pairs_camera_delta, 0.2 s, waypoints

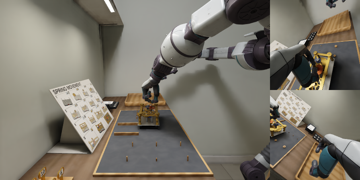R 190 -78 1322, 3 99 16, -100 4 -6, 18, tips 24 31 133, 26 85 135, 9 54 93. L 90 77 956, 3 99 16, 63 11 -77, 2, tips 24 -42 133, 27 -72 135, 9 -55 79. Base. Camera 357, -3 -99 -16

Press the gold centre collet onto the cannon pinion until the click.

R: position x=+0 y=+0 z=+0 grip=+1 thumb thumb_x=+0 thumb_y=+0 thumb_z=+0 index index_x=-1 index_y=+1 index_z=+0 middle middle_x=+0 middle_y=+0 middle_z=+0 | L: position x=+1 y=+2 z=+1 rotation rx=+0.6 ry=-0.1 rz=+0.4 grip=-2 thumb thumb_x=+0 thumb_y=-6 thumb_z=-2 index index_x=+1 index_y=+6 index_z=-3 middle middle_x=+0 middle_y=+0 middle_z=+0 | base forward=+0 left=+0 turn_left=+0.0
